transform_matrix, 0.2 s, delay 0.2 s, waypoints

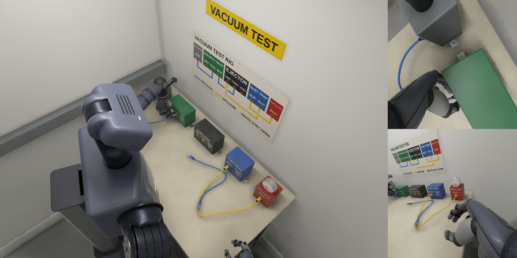R 351 -231 132, -18 72 -67, 93 35 13, 26, tips 15 26 125, 24 67 125, 6 68 125, -10 40 66, -21 39 60. L 335 559 55, 31 -65 -69, 36 -59 72, 26, tips 15 -26 124, 23 -67 125, 6 -67 125, -10 -40 66, -22 -39 60. Base. Camera 117 -436 1246, 20 57 -79, 95 -33 1
right matrix: -0.326 0.928 -0.181 0.351 0.596 0.350 0.723 -0.231 0.734 0.128 -0.667 0.132; gripper: 0.026; thumb: 0.015 0.026 0.125; index: 0.024 0.067 0.125; middle: 0.006 0.068 0.125; ring: -0.010 0.040 0.066; little: -0.021 0.039 0.060
left matrix: 0.879 0.364 0.307 0.335 0.473 -0.591 -0.653 0.559 -0.056 0.719 -0.692 0.055; gripper: 0.026; thumb: 0.015 -0.026 0.124; index: 0.023 -0.067 0.125; middle: 0.006 -0.067 0.125; ring: -0.010 -0.040 0.066; little: -0.022 -0.039 0.060
base: 0.000 0.000 0.000

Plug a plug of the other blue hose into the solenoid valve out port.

right matrix: -0.326 0.928 -0.181 0.351 0.596 0.350 0.723 -0.231 0.734 0.128 -0.667 0.133; thumb: 0.015 0.026 0.124; index: 0.024 0.066 0.124; middle: 0.006 0.067 0.124; little: -0.021 0.040 0.060
left matrix: 0.879 0.364 0.307 0.304 0.473 -0.591 -0.653 0.572 -0.056 0.720 -0.692 0.088; thumb: 0.015 -0.025 0.124; little: -0.021 -0.039 0.060
base: 0.000 0.000 -0.001
